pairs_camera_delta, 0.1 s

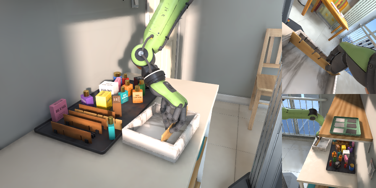R 89 98 612, -8 97 21, 86 17 -48, 0, tips 14 39 124, 23 53 125, 6 53 125, -10 43 55. Base. Camera 1189, -1 -91 -41

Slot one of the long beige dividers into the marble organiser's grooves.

position x=+0 y=+5 z=+2 thumb thumb_x=+1 thumb_y=+9 thumb_z=-3 index index_x=-1 index_y=-3 index_z=-1 middle middle_x=+0 middle_y=-5 middle_z=-3 ring ring_x=+0 ring_y=+0 ring_z=+0 | base forward=+0 left=+0 turn_left=+0.0
